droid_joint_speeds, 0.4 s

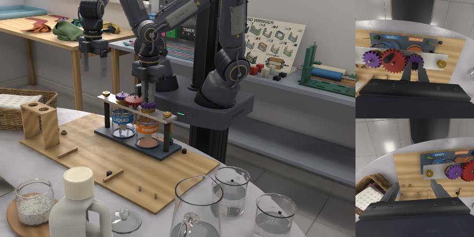R joints 10 11 24 111 -26 66 26, 383 -202 972, 0 0 -100, 0 100 0, 85. L joints -34 26 -5 110 -19 56 41, 380 58 929, 0 0 -100, 0 100 0, 16. Torso joints 462. Base. Camera 1292 822 1385, -75 -52 -41, -59 81 5

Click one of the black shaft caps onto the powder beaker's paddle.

[0.00, 0.00, 0.00, 0.00, 0.00, 0.00, 0.00, 0.23, 0.02, 0.02, -0.01, 0.02, -0.01, -0.05, 0.00, 1.00, 0.000, 0.000, 0.000, 0.000]
